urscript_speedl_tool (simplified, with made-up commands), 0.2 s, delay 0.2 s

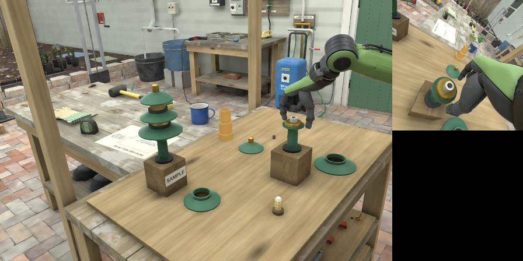R 255 364 862, 1 100 1, -58 0 82, 44, tips 15 6 124, 15 87 125, 6 43 74, -10 40 66. Base. Camera 546, -3 40 92, 100 7 0

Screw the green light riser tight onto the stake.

speedl(in_tool([0.028, 0.001, -0.002, 0.00, 0.00, -0.10]), a=5)
rq_move(137)
set_thumb([0.000, 0.000, 0.000])
set_index([0.000, 0.000, 0.000])
set_middle([0.000, 0.000, 0.000])
set_ring([0.000, 0.000, 0.000])
set_base([0.000, 0.000, 0.00])
